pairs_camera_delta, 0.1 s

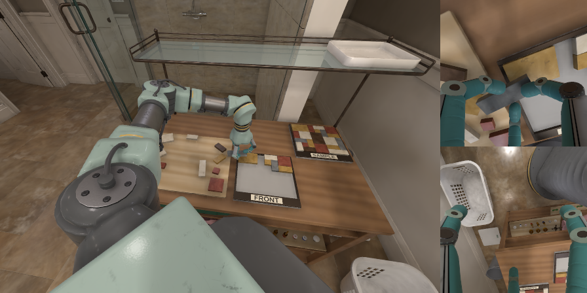R 431 299 247, 0 70 72, -68 -53 51, 142, tips 0 -82 147, 71 41 147, -71 41 147. L 93 30 759, 5 70 71, 100 -5 -2, 28, tips 0 20 131, 21 -9 133, -21 -10 132. Base. Head 47 46. Camera 622, 0 -70 -72

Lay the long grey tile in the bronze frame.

R: position x=+0 y=+0 z=+0 rotation rx=+0.1 ry=+0.0 rz=+0.1 | L: position x=+57 y=+29 z=-29 rotation rx=+0.0 ry=+19.8 rz=+20.5 grip=-15 thumb thumb_x=+0 thumb_y=+1 thumb_z=+0 index index_x=-6 index_y=+1 index_z=-3 middle middle_x=+6 middle_y=+1 middle_z=-3 | base forward=+0 left=+0 turn_left=+0.0
